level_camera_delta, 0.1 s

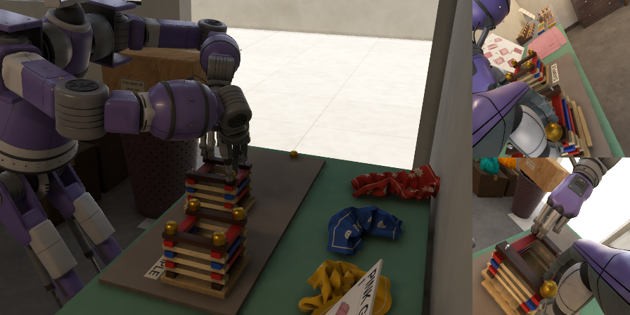R -11 495 1061, 0 100 -1, 11 1 99, 28, tips 14 26 124, 24 68 126, 7 68 125, -10 41 62. L -66 497 1197, 0 100 1, 11 -1 99, 28, tips 15 -25 124, 24 -68 125, 6 -68 125, -10 -41 62. Base. Camera 634, 0 39 92, 100 -1 0

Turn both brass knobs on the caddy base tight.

R501500501500454500501t500500500i500500500m500500500r500499504 L498500500500455500500t499499500i501500501m500500500r500500503 B500500500
